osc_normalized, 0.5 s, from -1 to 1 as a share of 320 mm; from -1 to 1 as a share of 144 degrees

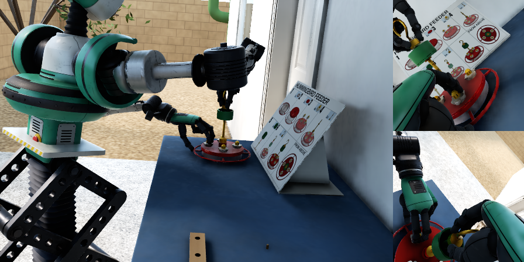R 476 -239 189, 0 2 -100, 41 91 2, 16, tips 16 32 124, 23 62 125, 6 64 125, -10 40 60, -21 40 55. L 429 -179 39, 25 -45 -86, -42 75 -51, 58, tips 16 -13 124, 24 -84 125, 7 -88 125, -10 -43 56, -22 -42 51. Base. Camera -546 -1076 463, 70 66 -27, 70 -71 7

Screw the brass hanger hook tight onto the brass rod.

[0.002, -0.001, -0.004, -0.004, 0.001, -0.358, 0.97, 0.000, 0.000, 0.000, 0.000, 0.000, 0.000, 0.000, 0.000, 0.000, -0.003, 0.005, -0.009, -0.002, 0.005, -0.009, 0.000, 0.000, 0.000, 0.000, 0.000, 0.000, 0.11, 0.002, 0.002, 0.003, 0.000, 0.000, 0.000, 0.000, 0.000, 0.000, 0.000, 0.000, 0.000, 0.000, 0.000, 0.000, 0.000, 0.000, 0.000]
